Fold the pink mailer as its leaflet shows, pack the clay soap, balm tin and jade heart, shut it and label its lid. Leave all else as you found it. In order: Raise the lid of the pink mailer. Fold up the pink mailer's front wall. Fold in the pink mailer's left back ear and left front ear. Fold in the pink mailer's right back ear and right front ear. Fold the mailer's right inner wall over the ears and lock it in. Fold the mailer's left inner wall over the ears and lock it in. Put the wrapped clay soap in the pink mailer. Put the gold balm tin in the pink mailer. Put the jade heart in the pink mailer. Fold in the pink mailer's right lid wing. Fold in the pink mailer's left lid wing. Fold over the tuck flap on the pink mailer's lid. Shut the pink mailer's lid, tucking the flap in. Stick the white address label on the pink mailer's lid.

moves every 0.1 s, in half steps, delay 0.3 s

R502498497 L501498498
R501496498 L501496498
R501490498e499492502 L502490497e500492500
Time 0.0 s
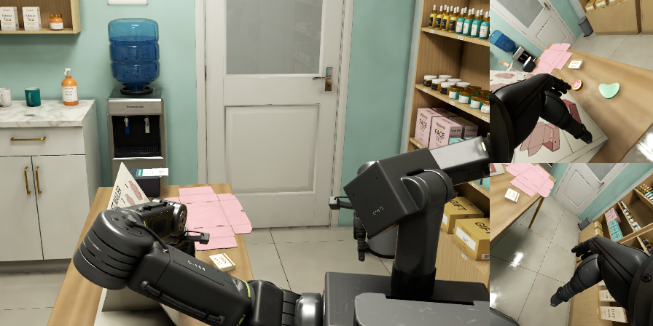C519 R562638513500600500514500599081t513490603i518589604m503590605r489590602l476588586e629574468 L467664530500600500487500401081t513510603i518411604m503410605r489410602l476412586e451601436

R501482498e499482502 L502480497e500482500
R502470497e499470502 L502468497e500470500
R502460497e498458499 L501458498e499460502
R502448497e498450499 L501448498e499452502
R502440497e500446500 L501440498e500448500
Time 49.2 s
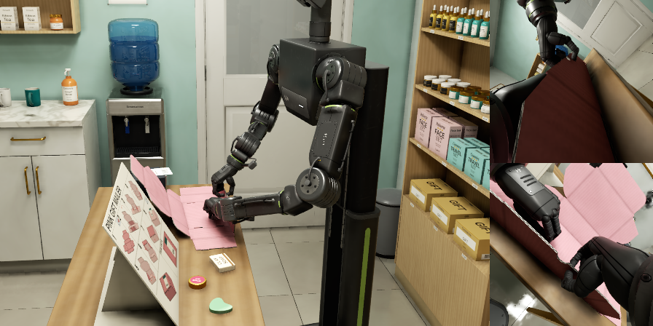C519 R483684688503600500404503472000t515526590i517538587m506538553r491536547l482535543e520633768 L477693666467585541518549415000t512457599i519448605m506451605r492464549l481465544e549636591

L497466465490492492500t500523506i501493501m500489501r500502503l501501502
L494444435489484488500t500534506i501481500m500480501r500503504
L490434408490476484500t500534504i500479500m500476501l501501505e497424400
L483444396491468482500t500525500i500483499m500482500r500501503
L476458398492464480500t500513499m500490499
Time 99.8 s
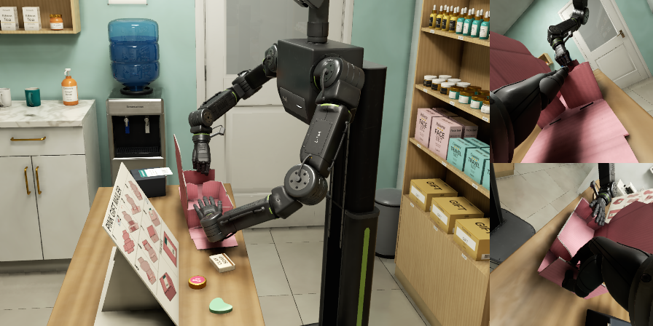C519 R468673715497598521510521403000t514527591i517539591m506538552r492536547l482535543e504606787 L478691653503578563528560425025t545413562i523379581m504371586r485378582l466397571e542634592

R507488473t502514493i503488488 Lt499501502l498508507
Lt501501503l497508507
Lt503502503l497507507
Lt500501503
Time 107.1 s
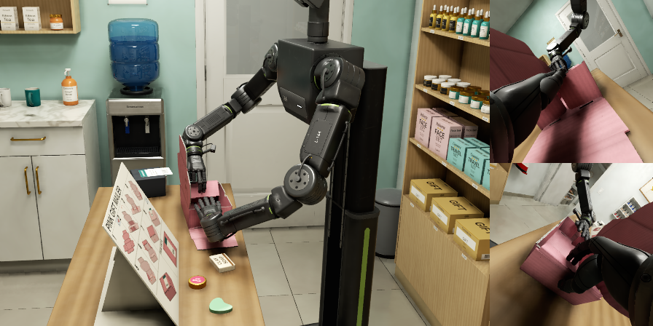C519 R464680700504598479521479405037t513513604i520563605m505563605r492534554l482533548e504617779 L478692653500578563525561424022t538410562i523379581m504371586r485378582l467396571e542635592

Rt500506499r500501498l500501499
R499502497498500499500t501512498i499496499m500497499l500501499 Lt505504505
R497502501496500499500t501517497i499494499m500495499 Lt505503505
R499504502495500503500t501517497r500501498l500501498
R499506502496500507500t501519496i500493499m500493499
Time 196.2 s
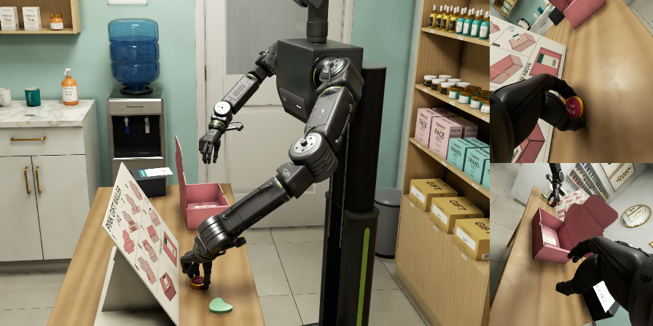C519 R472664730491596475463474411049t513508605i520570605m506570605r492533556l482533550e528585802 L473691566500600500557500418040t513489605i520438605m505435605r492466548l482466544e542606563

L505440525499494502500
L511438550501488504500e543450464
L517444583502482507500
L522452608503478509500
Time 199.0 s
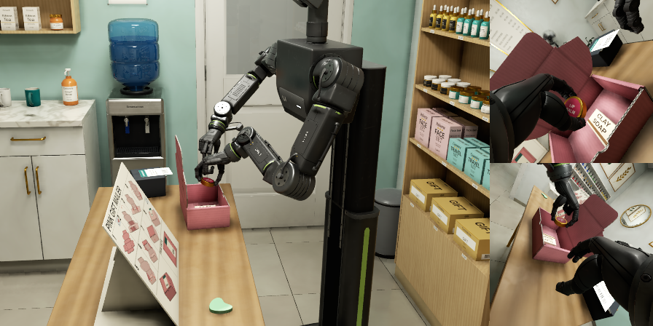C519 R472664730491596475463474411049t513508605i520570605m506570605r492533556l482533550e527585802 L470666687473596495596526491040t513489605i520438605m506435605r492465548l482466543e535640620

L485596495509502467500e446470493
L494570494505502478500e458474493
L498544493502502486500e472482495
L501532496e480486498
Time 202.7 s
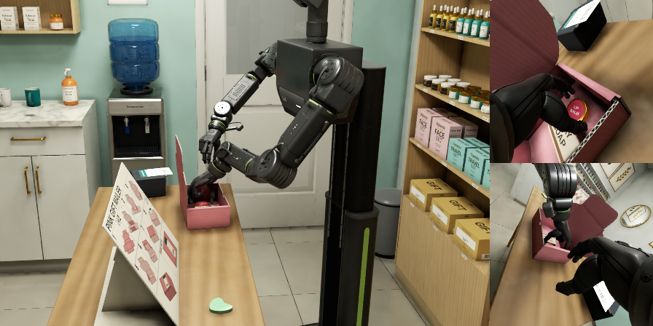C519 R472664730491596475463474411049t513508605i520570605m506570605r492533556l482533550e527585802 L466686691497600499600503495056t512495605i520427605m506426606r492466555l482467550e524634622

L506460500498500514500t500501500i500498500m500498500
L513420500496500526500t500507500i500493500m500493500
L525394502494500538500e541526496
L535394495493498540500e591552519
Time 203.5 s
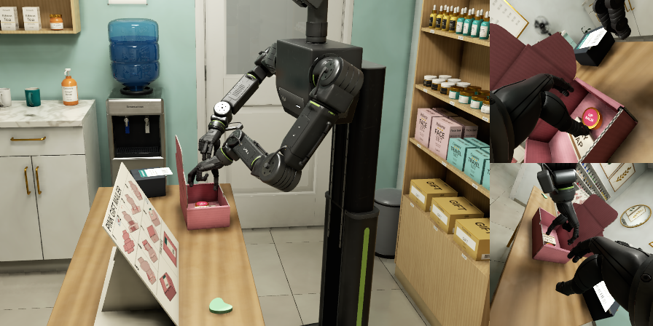C519 R472664730491596475463474411049t513508605i520570605m506570605r492533556l482533550e528585802 L469670692478597497597522494070t512502605i520420605m506420606r492466555l482467550e535640622

L527494351501480498500e618518467
L527498351501480496500e601508459
L527496351502480494500e595502466
L527496353502480494500e594500482
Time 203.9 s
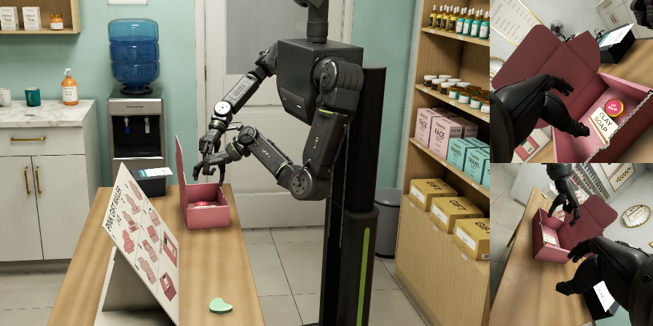C519 R472664730491596475463474411049t513508605i520570605m506570605r492533556l482533550e527585802 L473664674474596495596526502070t512502605i520420605m506420606r492466555l482467550e556646618

L527496351502480494500e590496489
L527498351502480494500e574490473
L527500351502480494500
L525500352502480494500
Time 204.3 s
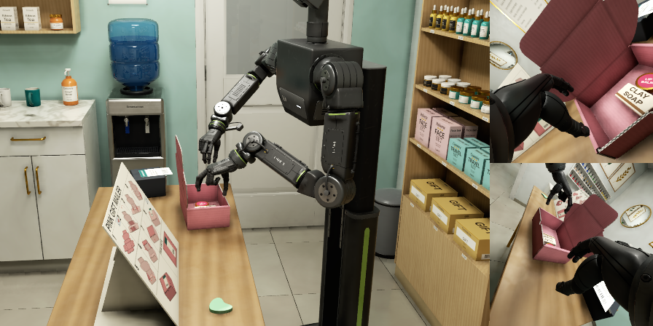C519 R472664730491596475463474411049t513508605i520570605m506570605r492533556l482533550e528585802 L477664650478597494597523513070t512502605i520420605m506420606r492466555l482467550e571646613

L521504351502480492500
L518508352502480492500
L514514353502480492500
L511518354502480492500
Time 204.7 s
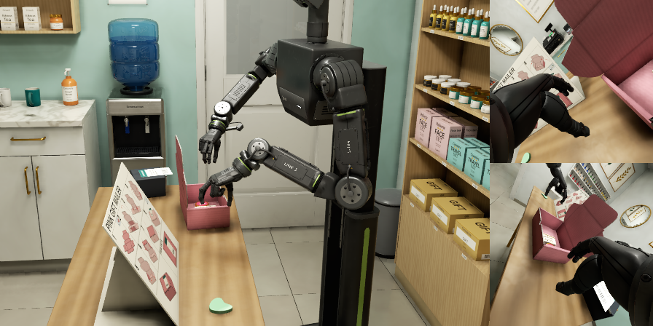C519 R472664730491596475463474411049t513508605i520570605m506570605r492533556l482533550e528585802 L481664627482598494595519524070t512502605i520420605m506420606r492466555l482467550e580643604

L509522356504478493500
L507524355504478493500e508468442
L507526355504478493500e503468444
L505526354504478493500e498468449
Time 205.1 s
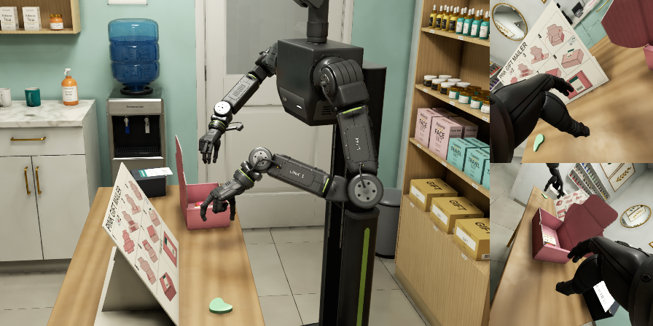C519 R472664730491596475463474411049t513508605i520570605m506570605r492533556l482533550e528585802 L483666603487599495593514534070t512502605i520420605m506420606r492466555l482467550e584638593

L504526356504478493500e494472454
L506526357502478492500
L506526357502478492500
L506526357504478493500
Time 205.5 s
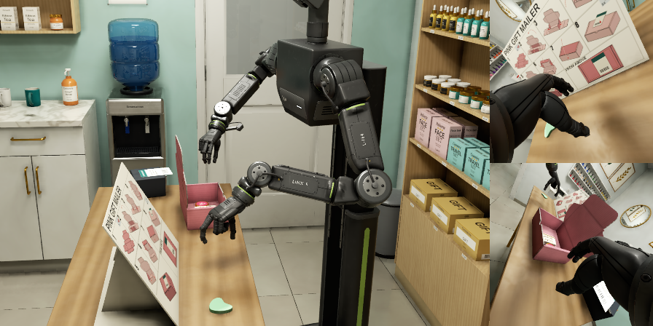C519 R472664730491596475463474411049t513508605i520570605m506570605r492533556l482533550e528585802 L484671579492600497588509546070t512502605i520420605m506420606r492466555l482467550e584633584

L506528357504478493500
L506528359504478493500
L506520391502484494500
L505512434
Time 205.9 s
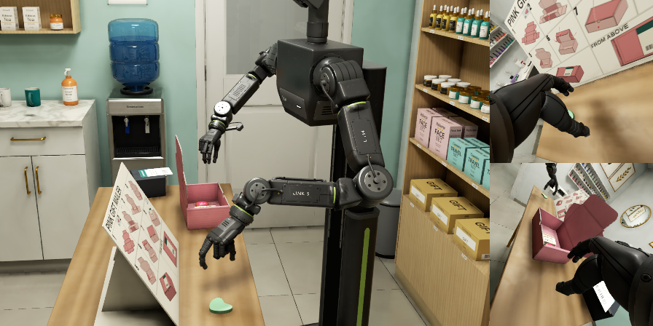C519 R472664730491596475463474411049t513508605i520570605m506570605r492533556l482533550e528585802 L485676556497600499582503556070t512502605i520420605m506420606r492466555l482467550e580629578

hold
L502500492498498499500
hold
hold
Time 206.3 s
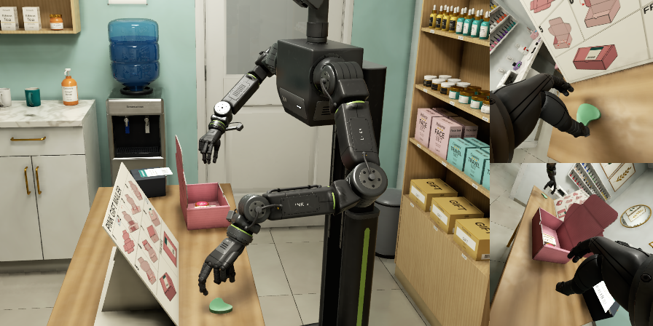C519 R472664730491597476463474411049t513508605i520570605m506570605r492533556l482533550e528585802 L486679539500600501577500563070t512502605i520420605m506420606r492466555l482467550e576627575

L501524503500496500500t500497500i499504500m500503500
L501550504500492500500t500496500i499505500m500505500
L501564504t500496500
L501560504t500496500i500505500m500505500
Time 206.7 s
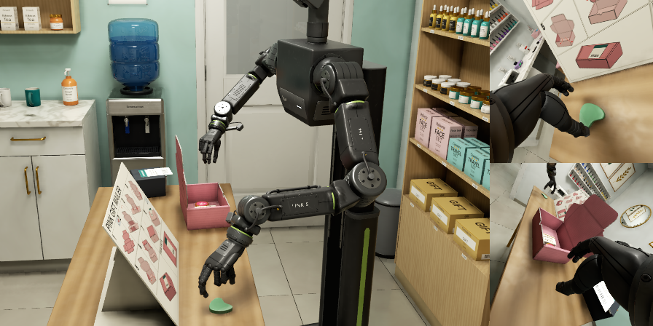C519 R472664730491596475463474411049t513508605i520570605m506570605r492533556l482533550e528585802 L486679539500600500577500564070t512502605i520420605m506420606r492466555l482467550e576628575

L501544503t500496500i500505500m500505500
L502530501t500496500i500505500m500505500
L502516501t500496500i500505500m500505500
Lt500496500i500505500m500505500
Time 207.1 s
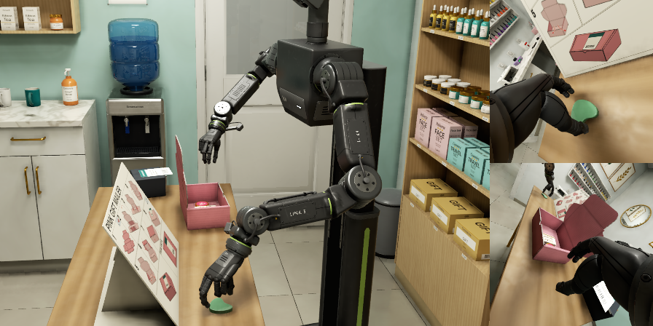C519 R472664730491596476463474411049t513508605i520570605m506570605r492533556l482533550e528585802 L485689540500600500575500566059t513497605i520426605m506426606r492466555l482467550e573631579

Lt500496500i500505500m500505500
Lt500496500i500505500m500505500
Lt500496500i500505500m500503500
Lt500501500i500502500m500500499
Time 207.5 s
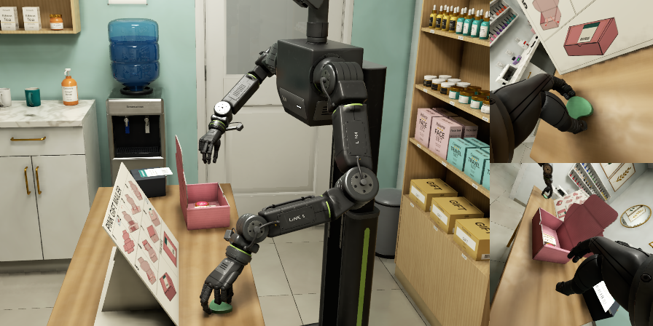C519 R472664730491596475463474411049t513508605i520570605m506570605r492533556l482533550e528585802 L485692540500600500575500566046t513492605i520434605m506433606r492466555l482467550e572632579

Lt500493500i500502500m500504499
Lt501485498i500506499m500507498r500500498l500500498
Lt501478497i499509499m500510498l501500498
Li499509498r500500497
Lt501479496i499511498m499512497l501499498
Lr500500498
Lr500500498l500500498
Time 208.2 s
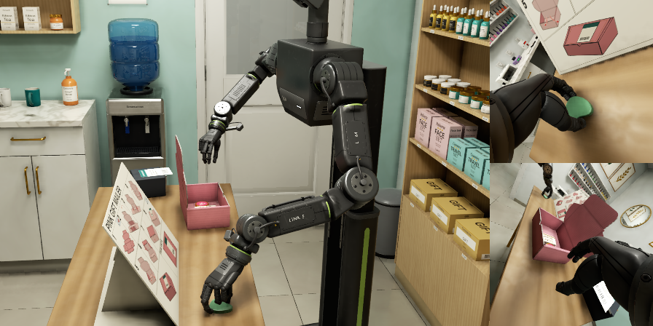C519 R472664730491596475463474411049t513508605i520570605m506570605r492533556l482533550e528585802 L485692540500600500575500566042t513490605i520436605m506434605r492466553l483467548e572632579

Lr500500498l500500498
hold
Lr500500498l500500498
L502486501
L502464501
L503446518499504502500r499499498l500499499
L502440547497512503500
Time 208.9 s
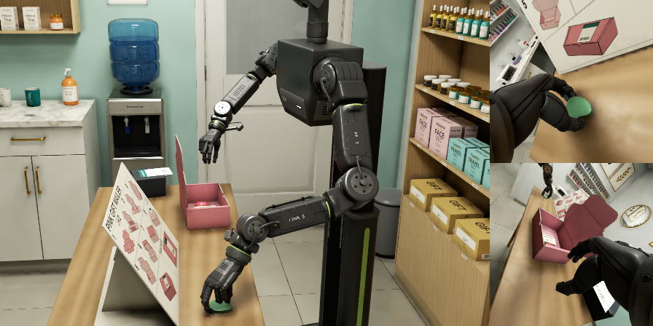C519 R472664730491596475463474411049t513508605i520570605m506570605r492533556l482533550e528585802 L485692540500600500575500566042t513490604i520436605m505435605r492466550l482467544e573632579

L499446582496520505500
L497456613494528506500
L497464633494532506500
L496470642493534508500e533508521
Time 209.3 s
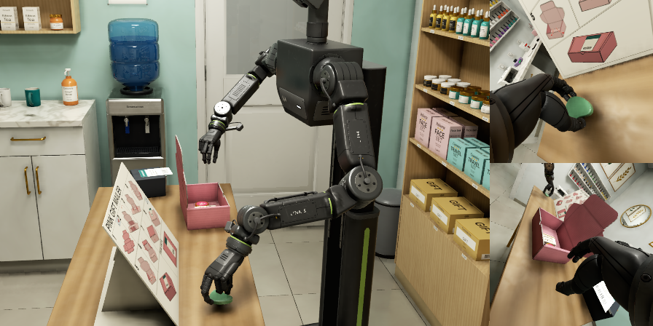C519 R472664730491597476463474411049t513508605i520570605m506570605r492533556l482533550e528585802 L485684544499600499577502564042t513490604i520436605m505435605r491465548l482466543e577630579

L496472644495536509500
L496472644495536509500
L497472646495536509500
L497472646495536509500
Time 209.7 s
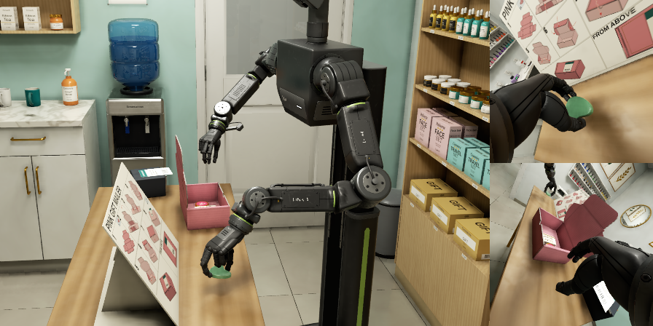C519 R472664730491596475463474411049t513508605i520570605m506570605r492533556l482533550e528585802 L484678564495600495587507550042t513490604i520436605m505435605r491465548l482466543e583632582

L497472644493536508500
L496472644493536508500
L496472644493536508500
L496472644495536509500
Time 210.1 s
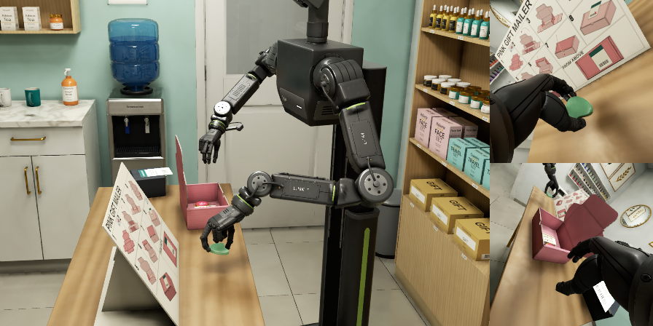C519 R472664730491596475463474411049t513508605i520570605m506570605r492533556l482533550e528585802 L483673587489599493594513531042t513490604i520436605m505435605r491465548l482466543e585635587

L496472644495534509500
L496474642495534509500
L494476643495534509500e469524545
L490482642493534508500
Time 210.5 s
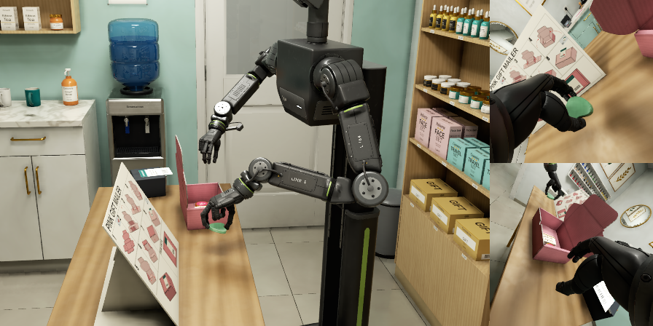C519 R472664730491596475463474411049t513508605i520570605m506570605r492533556l482533550e528585802 L482669611483598491598518511042t513490604i520436605m505435605r491465548l482466543e583639594

L487486643494534506500
L483492642496532507500i498511498m501511498r500499499l500499500
L480500641496532505500
L476508637496532505500
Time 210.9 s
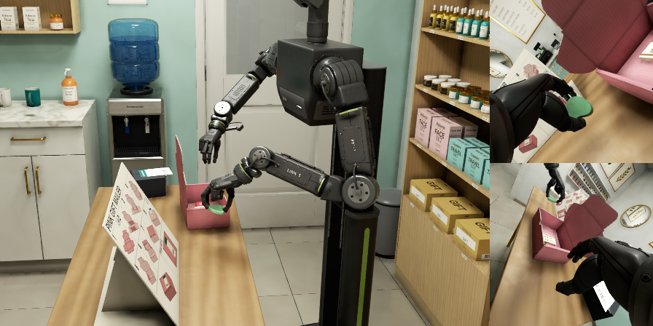C519 R472664730491596475463474411049t513508605i520570605m506570605r492533556l482533550e528585802 L480666634477597491597523492042t513490604i520436605m505435605r491465548l482466543e578643603

L471530615499526496500
L466562573505518478500
L464592534509510465500
L470612507509504459500
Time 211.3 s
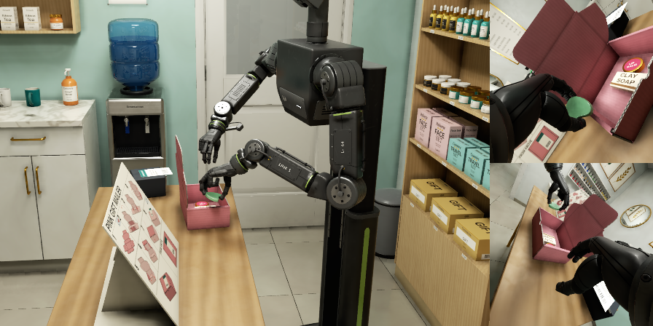C519 R472664730491596475463474411049t513508605i520570605m506570605r492533556l482533550e527585802 L476666657473596493593525474042t513490604i520436605m506434606r491464547l482465543e569647613

L482604498509502465500
L491576495506500475500
L499548496505500485500
L501532496503500490500
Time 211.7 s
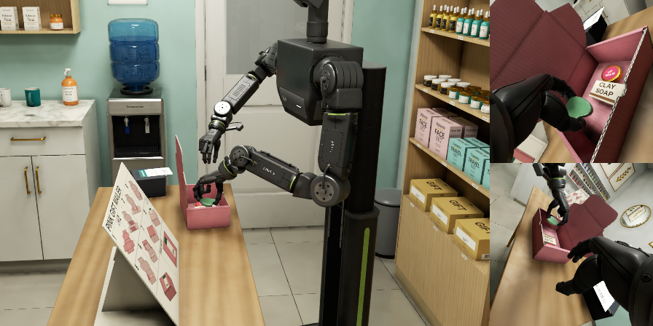C519 R472664730491596475463474411049t513508605i520570605m506570605r492533556l482533550e527585802 L471683664492600498595507469042t513490604i520436605m506434606r491464547l482465543e560647617

L503524497
hold
hold
hold
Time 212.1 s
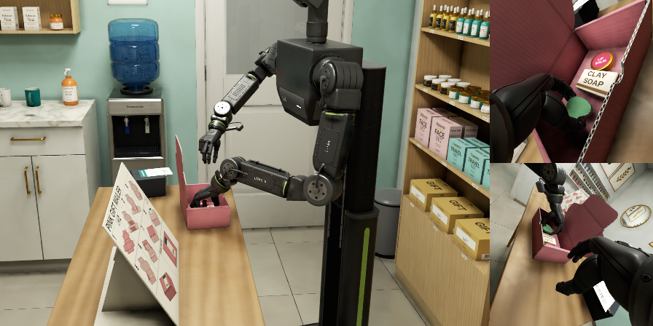C519 R472664730491596475463474411049t513508605i520570605m506570605r492533556l482533550e528585802 L471690664499600500595501469042t513490604i520436605m506434606r491464547l482465543e557646617

hold
L503500499t501485498i499508499m500508498
Lt500496500i500502500m500502500
Lt500501500i500499500m500499500
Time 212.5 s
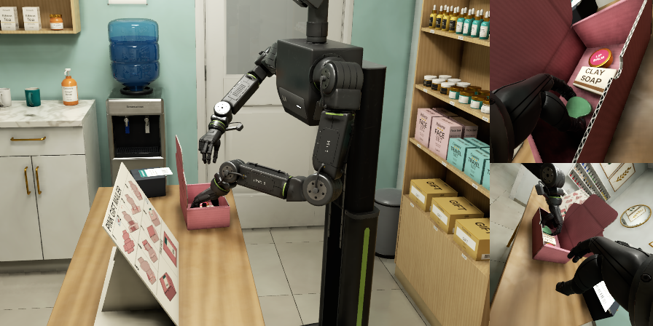C519 R472664730491596475463474411049t513508605i520570605m506570605r492533556l482533550e527585802 L471691664500600500595500469042t513490604i520436605m506434606r491464547l482465543e557646617

Lt500501500i500499500m500498500
Lt500501500i500498500m500498500
Lt500502500i500497500m500498500
Lt500505500i500492500m500494500r500500501l500500501
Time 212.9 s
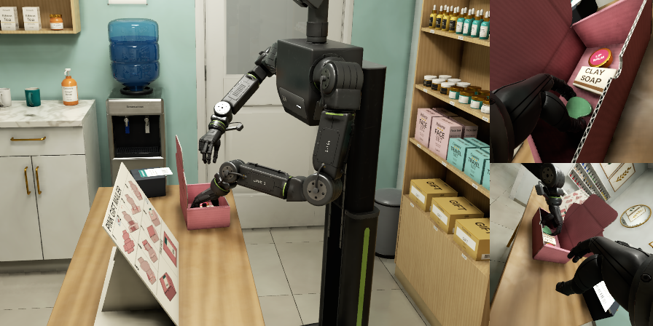C519 R472664730491596475463474411049t513508605i520570605m506570605r492533556l482533550e527585802 L471691664500600500595500469046t513492604i520435605m506433606r491464547l482465543e557646617

Lr500501503l501502502
Lt500501500l500501503
Lr500501505l501501505
Ll500501504
L503498499r500500503l500500502
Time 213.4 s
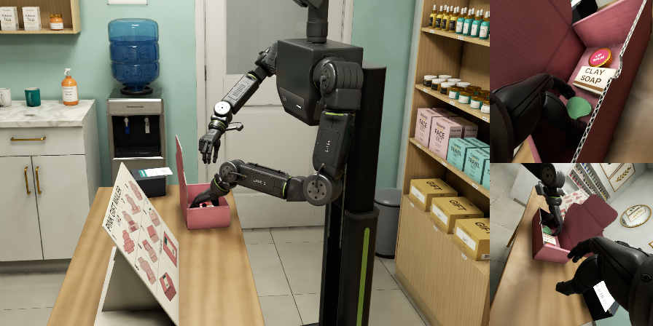C519 R472664730491596475463474411049t513508605i520570605m506570605r492533556l482533550e527585802 L471691664500600500595500469057t513497604i520427606m506427606r491465549l482466544e557646617

L503496499r500500502l500500501
L503490499r500500502l500500501
L503484499
L503476499499500504500
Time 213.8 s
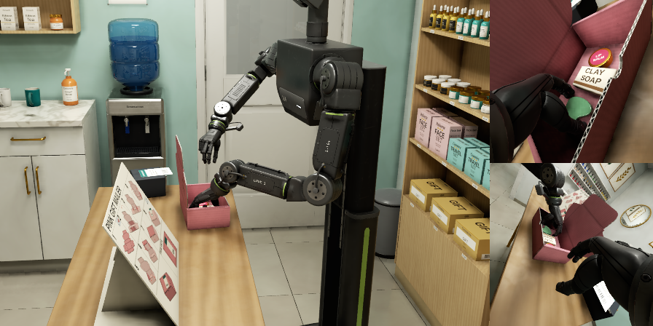C519 R472664730491596475463474411049t513508605i520570605m506570605r492533556l482533550e527585802 L471691664500600500595500469056t513495604i520427605m506426606r491466553l482467548e557646617

L503474499498500506500r500500501l501500501
L503480499498500506500
L503488499
hold
